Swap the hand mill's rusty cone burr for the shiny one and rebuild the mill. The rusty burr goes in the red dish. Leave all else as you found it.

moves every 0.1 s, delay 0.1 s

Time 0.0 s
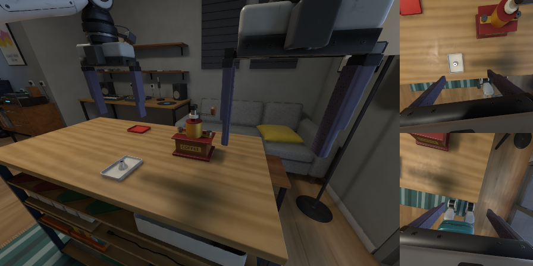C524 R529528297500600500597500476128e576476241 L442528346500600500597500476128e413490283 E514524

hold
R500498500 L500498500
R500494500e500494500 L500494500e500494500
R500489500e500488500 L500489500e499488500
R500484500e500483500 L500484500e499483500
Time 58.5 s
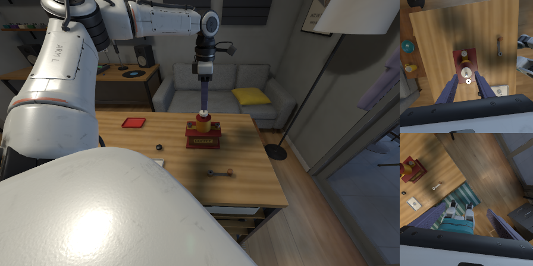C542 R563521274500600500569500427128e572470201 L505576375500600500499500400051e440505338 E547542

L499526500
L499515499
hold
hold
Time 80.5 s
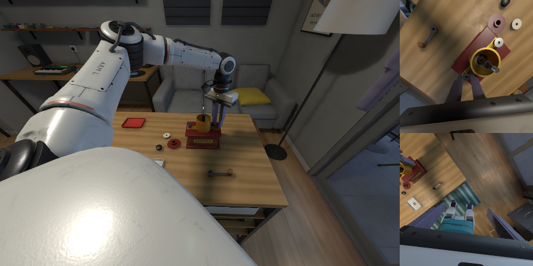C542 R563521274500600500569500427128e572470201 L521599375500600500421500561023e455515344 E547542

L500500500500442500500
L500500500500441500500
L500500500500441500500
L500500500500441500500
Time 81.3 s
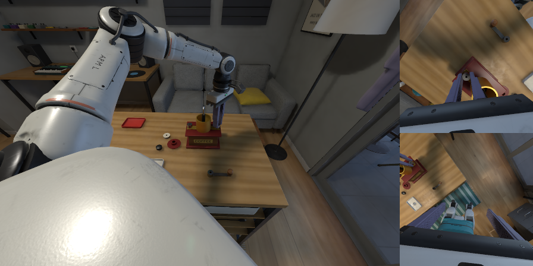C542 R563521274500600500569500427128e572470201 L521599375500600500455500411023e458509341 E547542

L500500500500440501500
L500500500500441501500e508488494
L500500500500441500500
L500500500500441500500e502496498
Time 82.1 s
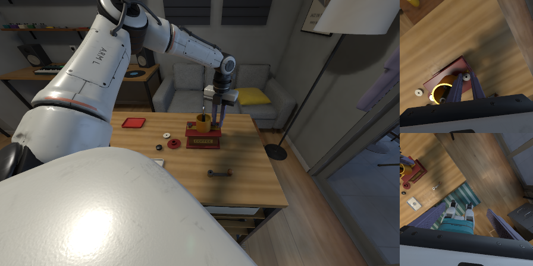C542 R563521274500600500569500427128e572469201 L521599375500600500597500476023e460504340 E547542

L500500500500441500500e500500500
L500500500500441500500e500501500
L500500500500440500500e500502501
L500500500500440500500
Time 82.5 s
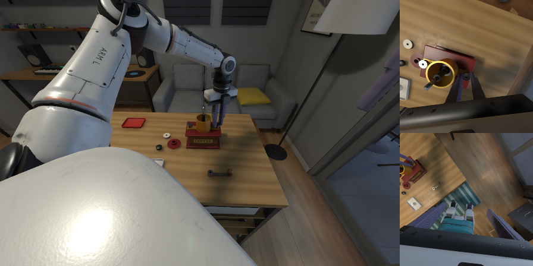C542 R563521274500600500569500427128e572469201 L521599375500600500579500561023e461504340 E547542

L500500500500441499500e500499500
L500500500500445500510
L500500500500466500507
L500500500500488500500
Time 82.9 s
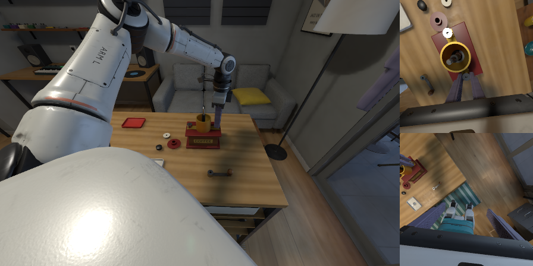C542 R563521274500600500569500427128e572470201 L521599375499600500509500600023e462503339 E547542

hold
hold
hold
L500500500500504500500
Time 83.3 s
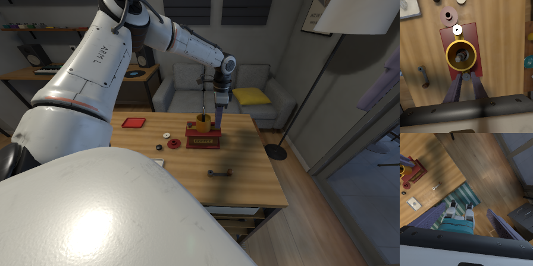C542 R563521274500600500569500427128e572470201 L521599375500600500505500600030e462503339 E547542

L500500500500525500500
L500500500500547500500
L500500500500557500500
L500500500500559500500
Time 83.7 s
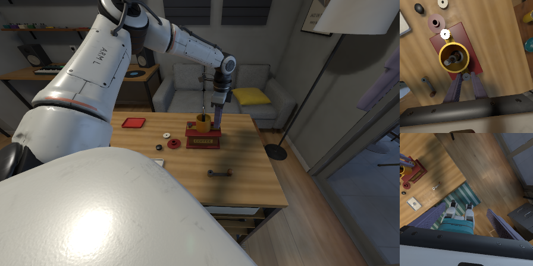C542 R563521274500600500569500427128e572470201 L521599375500600500550500587030e459506340 E547542

L500500500500559500500
L500500500500559500500
L499501500499559500500
L500500500500559500500
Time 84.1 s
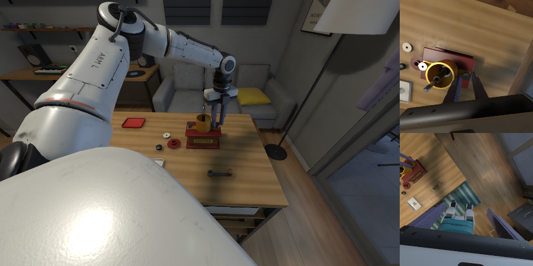C542 R563521274500600500569500427128e572470201 L521599375500600500599500515030e457510342 E547542

L500500500500559500500
L500500500500559500500
L500500500500559500500
L500500500500559500500e500502501
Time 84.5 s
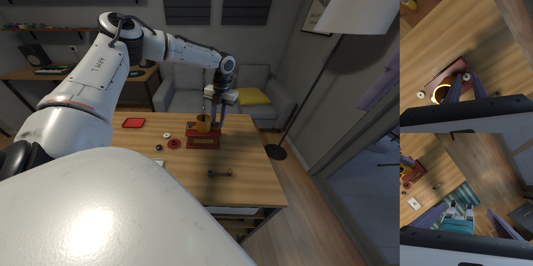C542 R563521274500600500569500427128e572470201 L521599375500600500574500432030e455513343 E547542

L500500500500559500500
L501500500500559500500
L500500500500559500500e501498499
L500500500500559500500
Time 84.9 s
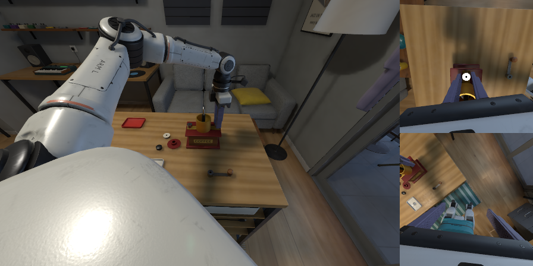C542 R563521274500600500569500427128e572470201 L521599375500600499493499400030e455513343 E547542

L500500500501560500500
L500500500500559500500e500498499
L500500500500559500500
L500500500500559500500
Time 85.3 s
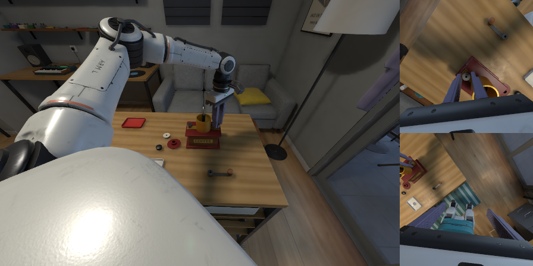C542 R563521274500600500569500427128e572470201 L521599375500600500418500443030e456513343 E547542

L499501500500559500500e500499500
L500500500500559500500
L501499500500559500500
L500500500500555500470
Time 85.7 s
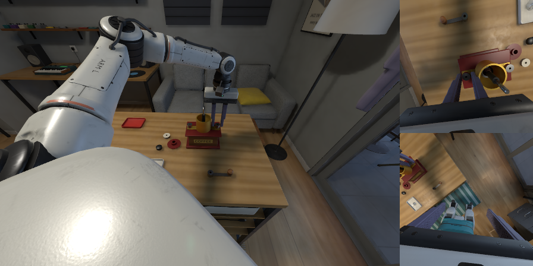C542 R563521274500600500569500427128e572470201 L521599375500600500404500529030e455514343 E547542

L500500500500535499500
hold
L500500500500502500500
hold
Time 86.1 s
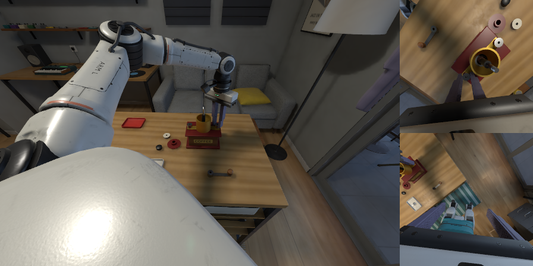C542 R563521274500600500569500427128e572470201 L521599375500600500424500565024e454515344 E547542

hold
hold
hold
L500500500500475500500
L500500500500450500500
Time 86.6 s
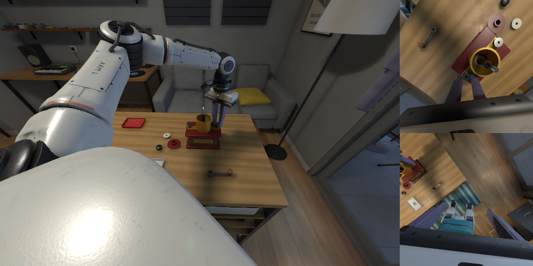C542 R563521274500600500569500427128e572470201 L521599375500600500416500554023e455515344 E547542

L500500500500441500500
L500500500500441500500
L500500500500441500500
L500500500500441500500
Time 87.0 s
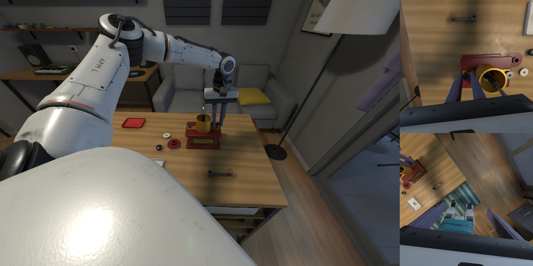C542 R563521274500600500569500427128e572470201 L521599375500600500405500468023e456511343 E547542

L500500500500441500500
L500500500500441500500
L500500500500441500500
L500500500500440500500e507489495
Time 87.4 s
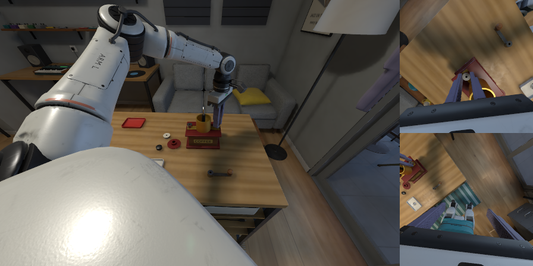C542 R563521274500600500569500427128e572470201 L521599375500600500466500406023e458508341 E547542

L500500500500440500500
L500500500500441500500
L500500500500441500500e503496498
L500500500500441500500
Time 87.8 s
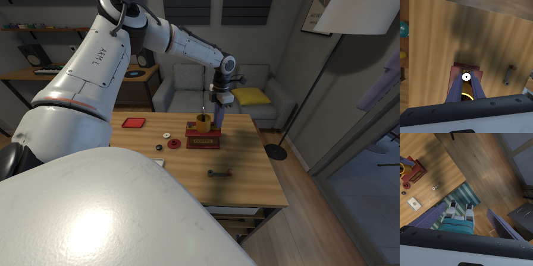C542 R563521274500600500569500427128e572470201 L521599375500600500552500415023e460504340 E547542

L500500500500441500500e500500500
L500500500500441500500e499502501
L500500500500441500500e499502501
L500500500500441500500
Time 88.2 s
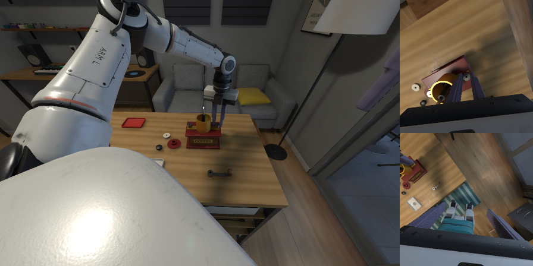C542 R563521274500600500569500427128e572470201 L521599375500600500599500487023e460504340 E547542

L500500500500441500500e501500500
L500500500500441500500e498502501
L500500500500441500500e499501500
L500500500500440500500e499502501
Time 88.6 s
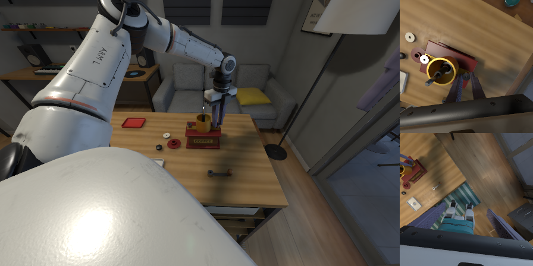C542 R563521274500600500569500427128e572470201 L521599375500600500572500569023e461504339 E547542

L500500500500440500500
L500500500500445499510
L500500500500466500507
L500500500500488500500
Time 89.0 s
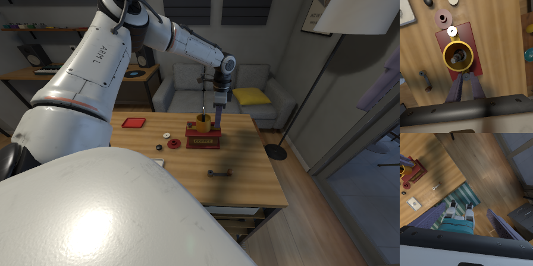C542 R563521274500600500569500427128e572470201 L521599375500600500506500600023e462503339 E547542

hold
hold
hold
L500500500500504500500
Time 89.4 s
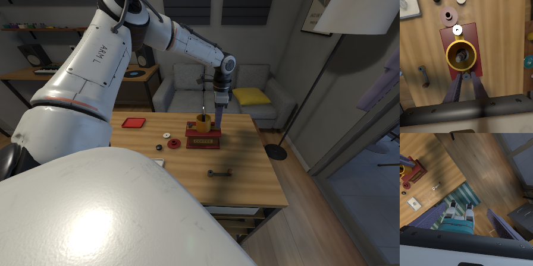C542 R563521274500600500569500427128e572470201 L521599375500600500505500600030e462503339 E547542

L500500500500525500500
L500500500500547500500
L500501500500557500500
L500500500500559500500
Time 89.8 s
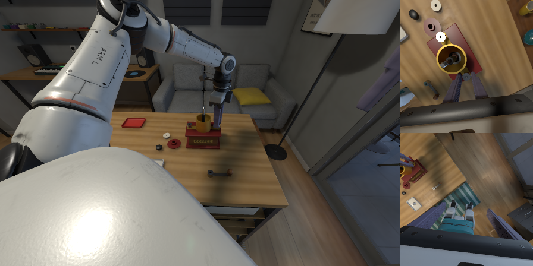C542 R563521274500600500569500427128e572470201 L521599375500600500559500581030e459506340 E547542

L500500500500559500500
L500500500500559500500
L499501500500559501500
L500500500500559500500
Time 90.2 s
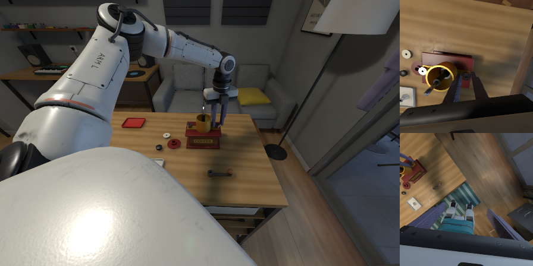C542 R563521274500600500569500427128e572470201 L521599375500600500600500504030e457509342 E547542

L500500500500559500500
L500500500500559500500
L501500500500559500500
L500500500500559500500
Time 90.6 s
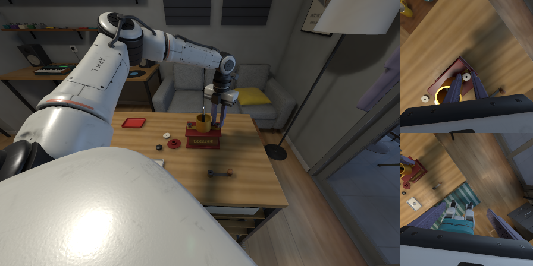C542 R563521274500600500569500427128e572470201 L521599375500600500566500425030e455513343 E547542

L500500500500559500500e500500500
L500500500500559500500
L500500500500559500500
L500500500500559500500e501500500
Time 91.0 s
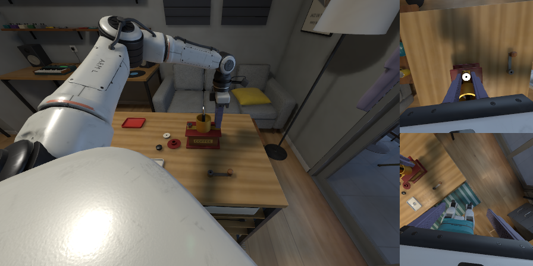C542 R563521274500600500569500427128e572470201 L521599375500600500482500402030e455514343 E547542

L500500500500560500500
L500499500501560500500e501497499
L499501500500559500500
L500500500500559500500
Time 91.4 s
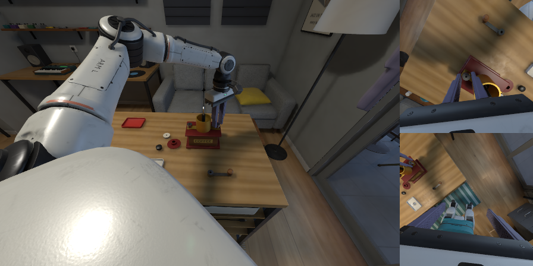C542 R563521274500600500569500427128e572470201 L521599375500600500412500453030e455513343 E547542

L500500501500559500500e500497499
L500500500500559500500
L501499500500559500500
L500501500500555500470
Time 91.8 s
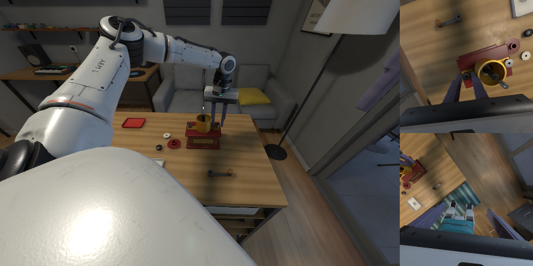C542 R563521274500600500569500427128e572470201 L521599375500600500408500539030e455514343 E547542

L500500500500534499500
L500500500500512500500
hold
hold
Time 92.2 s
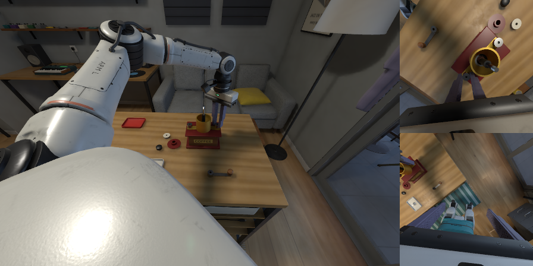C542 R563521274500600500569500427128e572470201 L521599375500600500424500565024e455515344 E547542

hold
L500500500500500500500
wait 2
L500500500500475500500
L500500500500450500500
L500500500500442500500
L500500500500441500500
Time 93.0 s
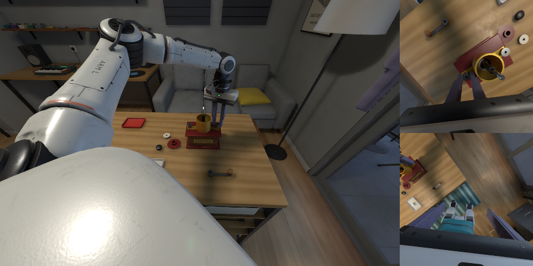C542 R563521274500600500569500427128e572470201 L521599375500600500403500523024e455513343 E547542

L500500500500441500500
L500500500500441500500
L500500500500441500500
L500500500500441500500e506489495
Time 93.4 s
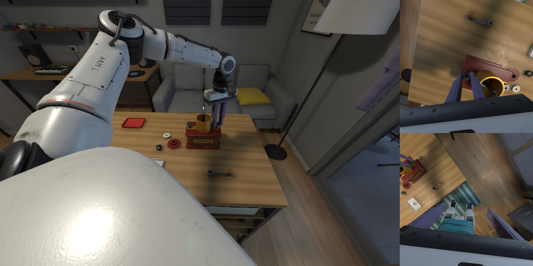C542 R563521274500600500569500427128e572470201 L521599375500600500421500439024e457510342 E547542

L500500500500441500500
L500500500500440500500
L500500500500440500500
L500500500500441500500
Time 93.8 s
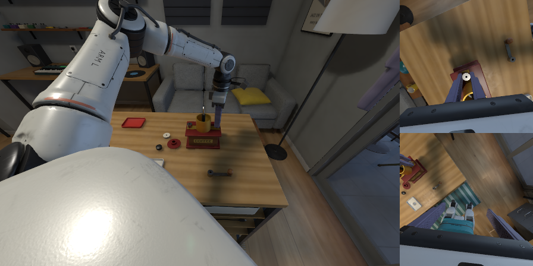C542 R563521274500600500569500427128e572469201 L521598375500600500499500400024e459505340 E547542

L500500500500441500500e503496498
L500500500500441500500e500501501
L500500500500441500500
L500500500500441500500e501500500
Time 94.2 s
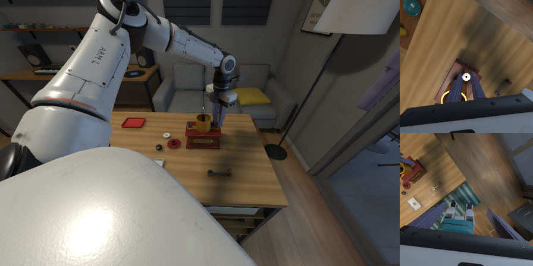C542 R563521274500600500569500428128e572469201 L521599375500600500577500437024e461504339 E547542

L500499500500441500500
L500499500500441500500e499502501
L500499500500441500500
L500499500500441500500e499502501
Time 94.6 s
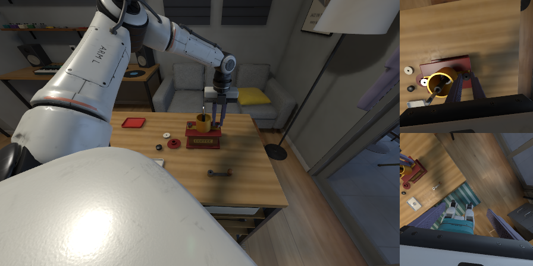C542 R563521274500600500569500427128e572469201 L521598375500600500598500521024e461504339 E547542

L500499500500441500500
L500499500500440499500e499501501
L500499500500440500500
L500499500500445500510
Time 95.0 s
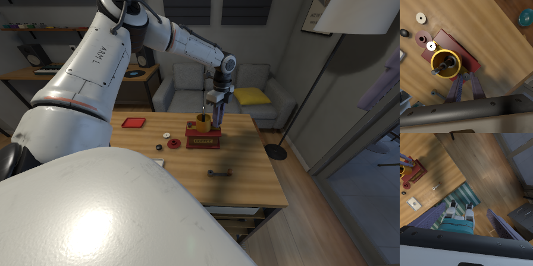C542 R563521274500600500569500427128e572469201 L521598375500600500545500589024e461503339 E547542

L500499500500466500506
L500499500500488500500
hold
hold
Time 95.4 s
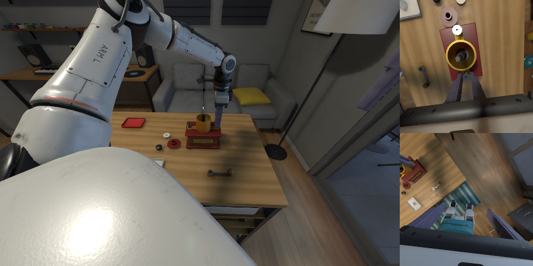C542 R563521274500600500569500427128e572469201 L521598375500600500504500600034e462502338 E547542

hold
L500501500500504500500
L500501500500524500500
L500501500500546500500
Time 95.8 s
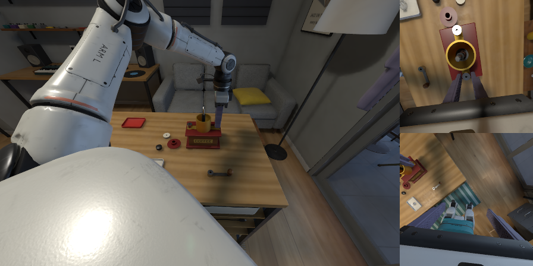C542 R563521274500600500569500427128e572469201 L521598375500600500512500599030e461503339 E547542

L500500500500556500500
L500500500500557500500
L500500500500557500500
L500500500500558500500
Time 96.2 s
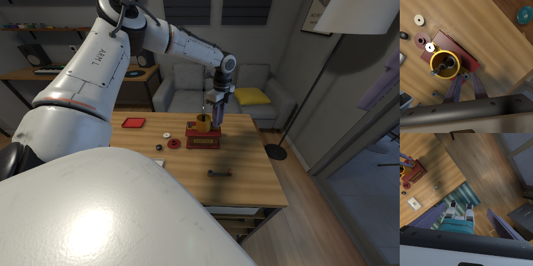C542 R563521274500600500569500427128e572470201 L521598375500600500581500559030e458507341 E547542

L500500500500558500500
L500501500500557500500
L500500500500557500500
L499500500500558501500
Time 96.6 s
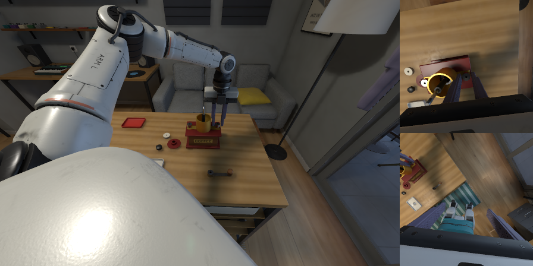C542 R563521274500600500569500427128e572470201 L521598375500600500597500476030e456510342 E547542

L500500500500558500500
L500500500500557500500
L500500500500557500500e500502501
L500500500500558500500
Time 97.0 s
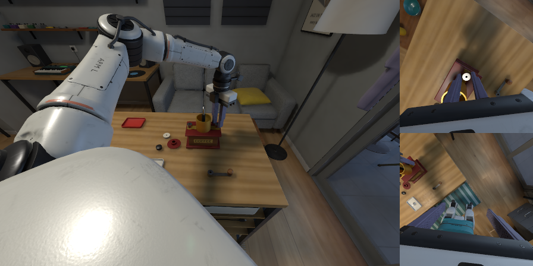C542 R563521274500600500569500427128e572469201 L521598375500600500544500410030e455513343 E547542

L501499500500558500500
L500500500500557500500e501499500
L500500500500557500500
L500500500500558500500
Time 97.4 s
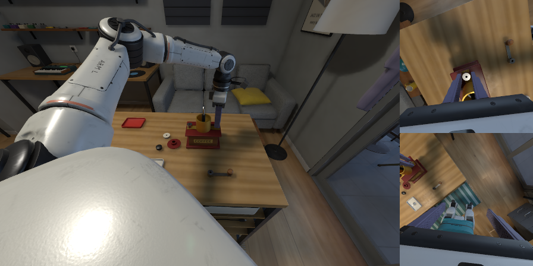C542 R563521274500600500569500428128e572469201 L521598375500600500459500409030e455513343 E547542

L499501500500558500500e501497499
L500500500500557500500
L501499500501557500500
L500500500500558500500e500501500
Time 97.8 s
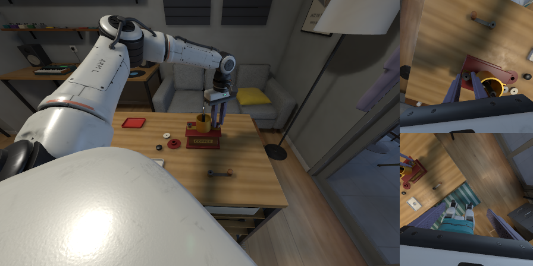C542 R563521274500600500569500427128e572470201 L521598375500600500404500472030e455514343 E547542

L500501500500558500500e501498499
L500500500500553499470
L499500500500533500500
L499500500500512500500
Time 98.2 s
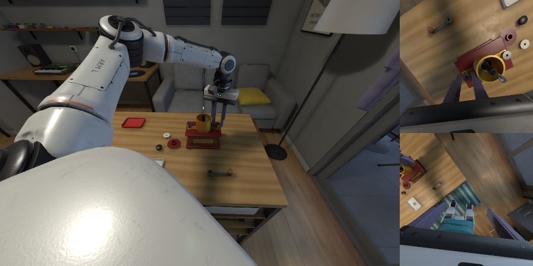C542 R563521274500600500569500427128e572470201 L521598375500600500413500550030e455513343 E547542

hold
hold
hold
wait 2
L500500500500476500500
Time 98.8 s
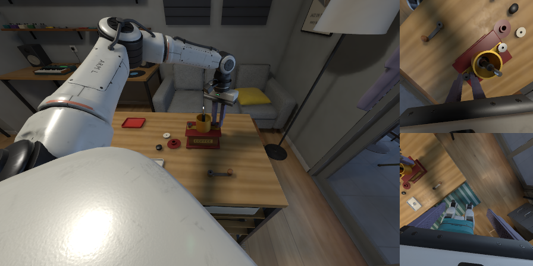C542 R563521274500600500569500427128e572469201 L521598375500600500416500554023e455514343 E547542

L500499500500452500500
L500499500500443500500
L500499500500442500500
L500499500500442500500
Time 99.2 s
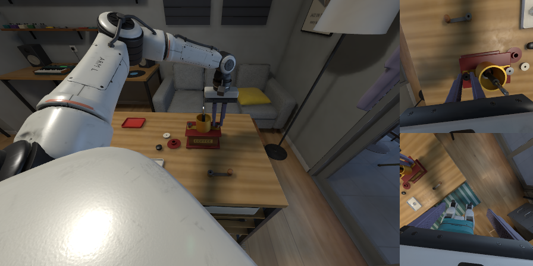C542 R563521274500600500569500427128e572470201 L521598375500600500403500478023e456511342 E547542

L500499500500443500500
L500498500500443500500
L500498500500442500500
L500498500500442500500e506488495
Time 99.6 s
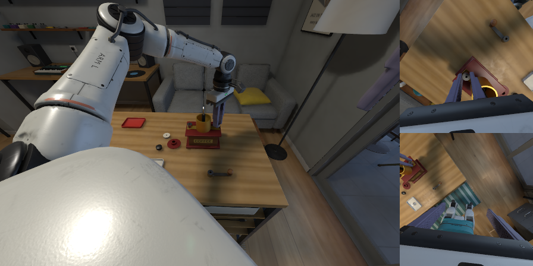C542 R563521274500600500569500427128e572469201 L521598375500600500454500411023e458508341 E547542

L500498500500442500500
L500498500500443500500
L500498500500443500500e502496498
L500498500500442500500
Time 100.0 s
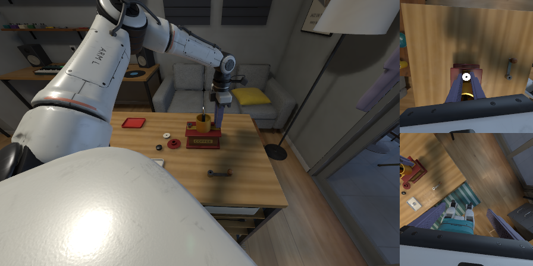C542 R563521274500600500569500427128e572470201 L521599375500600500538500408023e460504339 E547542

L500497500500442500500e500500500
L500497500500443501500e499502501
L500497500500443500500e499501500
L500497500500442500500e500498499
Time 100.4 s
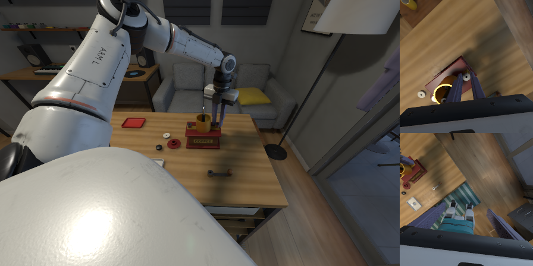C542 R563521274500600500569500427128e572469201 L521598375500600500595500470023e460504339 E547542

L500497500500442500500e500498499
L500497500500442500500e498500500
L500496500501442500500
L500496500501443500500e499499500
